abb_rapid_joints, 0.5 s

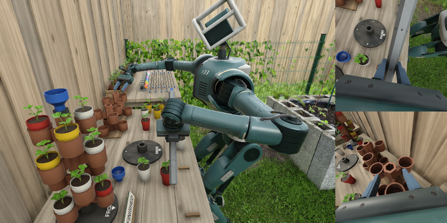R joints 88 54 -97 45 -27 68 -84, 630 -382 196, 43 72 -54, 86 -51 0, 62. L joints 104 100 -97 122 -56 84 -71, 299 325 209, -2 -57 -82, -100 5 -1, 27. Torso joints 298. Base. Camera 341 955 611, -4 -91 -41, -100 5 -2
T_ROB_R: MoveAbsJ [87.7,53.6,-96.7,44.9,-27.4,68.1,-84.0], vmax, fine, tool0;
T_ROB_R: g_MoveTo 61.6;
T_ROB_L: MoveAbsJ [103.5,99.6,-96.6,121.6,-55.9,84.3,-70.5], vmax, fine, tool0;
T_ROB_L: g_MoveTo 26.9;
Set_torso [298.3];
Set_base [0.0,0.0,0.0];

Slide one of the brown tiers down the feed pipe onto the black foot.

T_ROB_L: MoveAbsJ [101.8,87.8,-95.8,117.0,-36.7,69.5,-68.8], vmax, fine, tool0;
T_ROB_L: g_MoveTo 17.5;
Set_base [-0.2,0.1,0.0];
